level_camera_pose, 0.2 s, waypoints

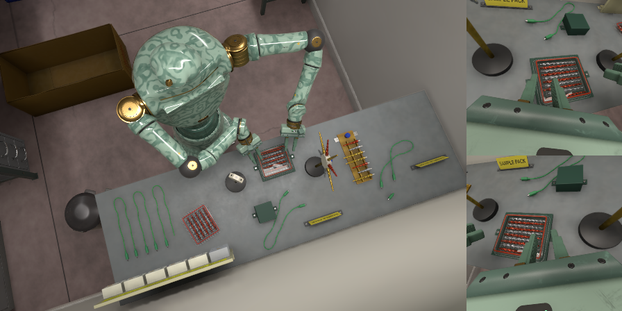R 125 1365 249, 44 68 -59, -81 1 -59, 28. L 287 1366 304, -3 68 -74, -100 0 5, 28. Base. Camera 1463, 1 98 19, 100 -1 0
R531841312544568441419501441028 L572842326497568426400500505028 B500500500

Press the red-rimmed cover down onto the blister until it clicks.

R526838314539568438415501447028 L573839330499568427400500501028
